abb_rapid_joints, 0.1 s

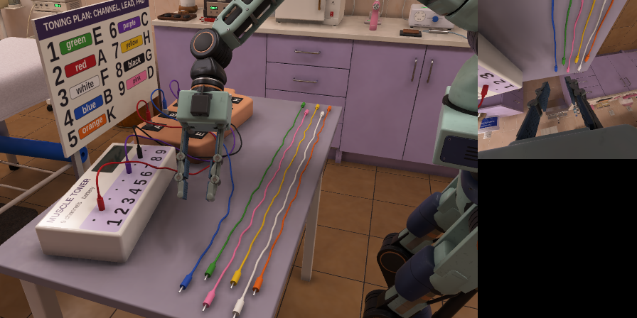R joints -10 54 25 84 33 45 73, 480 434 132, -22 65 -73, -95 -31 2, 40. Torso joints 387. Base. Camera 133 965 549, 38 -78 -49, -90 -44 -1
MoveAbsJ [-10.0,54.0,24.9,84.2,33.5,45.1,72.8], vmax, fine, tool0;
g_MoveTo 39.7;
Set_torso [387.1];
Set_base [0.0,0.0,0.0];

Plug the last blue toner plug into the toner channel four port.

MoveAbsJ [-4.2,60.6,32.6,90.4,41.9,32.8,62.9], vmax, fine, tool0;
Set_base [-0.1,0.1,0.0];
